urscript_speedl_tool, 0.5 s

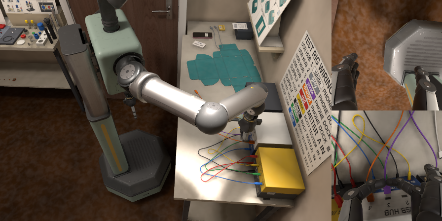R 342 983 621, 1 100 7, 10 -7 99, 0, tips 0 -11 129, 23 87 140, 0 5 131, -23 87 140. L -287 1421 1127, 0 100 0, 36 0 -93, 126, tips 0 76 145, 23 -74 147, 0 -74 147, -23 -74 147. Base. Camera 1891, -2 79 62, 100 2 0

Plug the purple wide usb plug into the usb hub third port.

speedl(in_tool([-0.017, -0.003, -0.004, 0.10, 0.08, 0.01]), a=5) # right
rq_move(255) # right
set_thumb([0.000, 0.000, 0.000]) # right
set_index([0.000, 0.000, 0.000]) # right
set_middle([0.000, 0.000, 0.000]) # right
set_ring([0.000, 0.000, 0.000]) # right
speedl(in_tool([0.000, 0.000, 0.000, 0.00, 0.00, 0.00]), a=5) # left
rq_move(0) # left
set_thumb([0.000, 0.000, 0.000]) # left
set_index([0.000, 0.000, 0.000]) # left
set_middle([0.000, 0.000, 0.000]) # left
set_ring([0.000, 0.000, 0.000]) # left
set_base([0.000, 0.000, 0.000])
